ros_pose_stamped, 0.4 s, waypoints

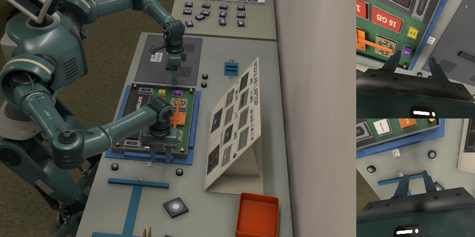R 459 -251 80, 0 1 -100, 100 3 0, 36. L 440 215 80, 0 0 -100, -18 98 0, 73. Base. Camera 640 -1397 1220, -9 76 -64, 99 13 2
right_pose: {position: {x: 0.4587, y: -0.2515, z: 0.0800}, orientation: {x: -0.698, y: -0.716, z: -0.005, w: 0.003}}
right_gripper: {position: 0.0362}
left_pose: {position: {x: 0.4397, y: 0.2146, z: 0.0802}, orientation: {x: 0.090, y: -0.996, z: 0.000, w: 0.000}}
left_gripper: {position: 0.0727}
base: {forward: 0.0000, left: 0.0000, turn_left: 0.000}

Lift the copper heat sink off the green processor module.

right_pose: {position: {x: 0.4638, y: -0.1724, z: 0.0805}, orientation: {x: -0.694, y: -0.713, z: -0.073, w: 0.071}}
left_pose: {position: {x: 0.4595, y: 0.1162, z: 0.0809}, orientation: {x: 0.389, y: -0.921, z: 0.002, w: -0.001}}
base: {forward: -0.0006, left: -0.0002, turn_left: 0.000}
